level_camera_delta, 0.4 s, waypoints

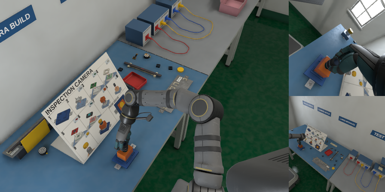R -84 993 612, 0 100 0, -53 0 -85, 24, tips 13 19 105, 18 56 106, 3 55 105. Base. Camera 1092, 0 75 67, 100 0 0

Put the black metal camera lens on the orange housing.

R500510501500500500485t501516497i499489497m500495498
